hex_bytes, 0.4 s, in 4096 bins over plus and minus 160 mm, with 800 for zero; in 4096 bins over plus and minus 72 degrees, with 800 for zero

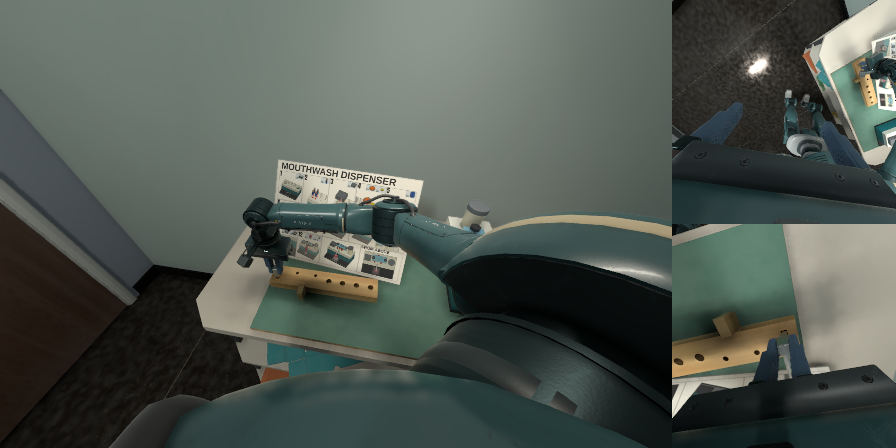R -177 539 402, 0 100 0, -99 0 17, 16. L -436 -1 54, 0 100 0, 82 0 57, 110. Base. Head -35 42. Camera 619, 0 67 74, 100 0 0

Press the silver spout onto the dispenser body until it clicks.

77752263D7FA7F88F1FEF800800800800800800000800800800800800
